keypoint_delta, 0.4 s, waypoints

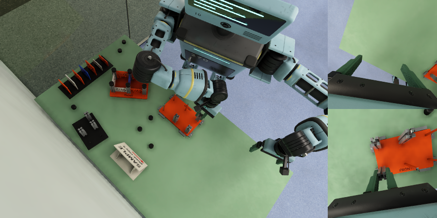R 255 951 384, -14 98 -15, -74 -1 67, 19. L 506 876 180, 0 100 0, -91 0 42, 110. Base. Camera 1028, 7 91 40, 100 -8 0

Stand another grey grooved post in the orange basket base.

R500513500486500515515500489 L500500500
